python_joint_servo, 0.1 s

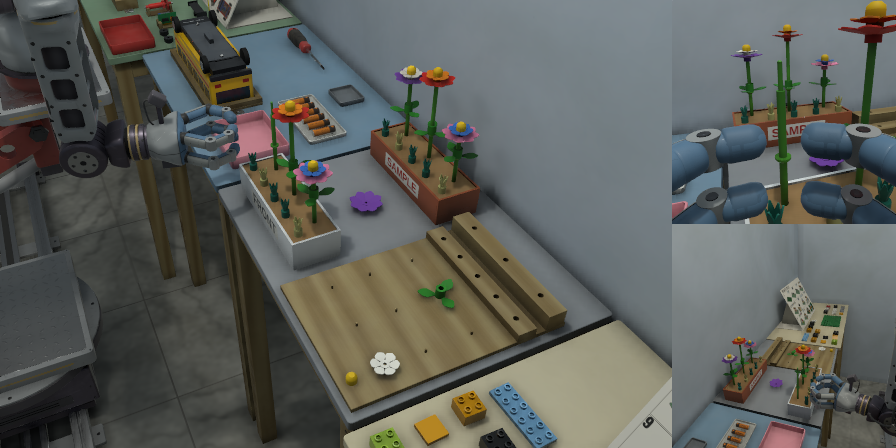R joints 86 56 133 108 93 -98, 547 -422 135, 97 -26 0, -26 -97 0, 17, tips 18 -16 131, 18 17 130, -18 17 130, -18 -17 131. Torso joints 408. Base. Camera 286 -1359 734, 33 69 -64, 90 -43 0
arm.servo_j([1.509, 0.975, 2.315, 1.893, 1.622, -1.706])
arm.gripper.move(0.017)
arm.move_thumb(0.018, -0.016, 0.131)
arm.move_index(0.018, 0.017, 0.130)
arm.move_middle(-0.018, 0.017, 0.130)
arm.move_ring(-0.018, -0.017, 0.131)
torso.move(0.408)
base.move(0.000, 0.000, 0.000)

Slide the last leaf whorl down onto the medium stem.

arm.servo_j([1.509, 0.975, 2.313, 1.893, 1.622, -1.704])
arm.move_thumb(0.018, -0.017, 0.131)
arm.move_index(0.018, 0.016, 0.131)
arm.move_ring(-0.018, -0.017, 0.130)
base.move(0.000, -0.034, 0.000)
